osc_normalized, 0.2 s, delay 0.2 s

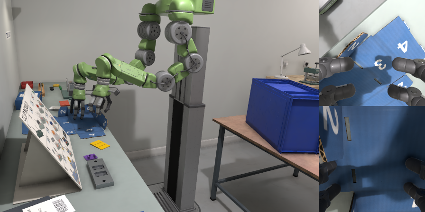R 549 -67 19, 15 1 -99, -7 100 0, 87, tips 18 -52 146, 18 51 145, -18 52 146, -18 -52 147. L 461 149 88, 13 2 -99, 63 77 10, 42, tips 18 30 133, 18 -28 130, -18 -28 129, -18 28 130. Base. Camera 683 1350 505, -40 -87 -29, -92 40 5

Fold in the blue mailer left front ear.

[0.000, 0.000, 0.000, 0.000, 0.000, 0.000, -0.42, 0.000, 0.000, 0.000, 0.000, 0.000, 0.000, 0.000, 0.000, 0.000, 0.000, 0.000, 0.000, -0.149, 0.019, -0.015, 0.052, 0.029, -0.283, 0.25, 0.000, 0.000, 0.000, 0.000, -0.010, 0.003, 0.000, -0.008, -0.001, 0.000, 0.010, 0.001, 0.000, 0.000, 0.000]
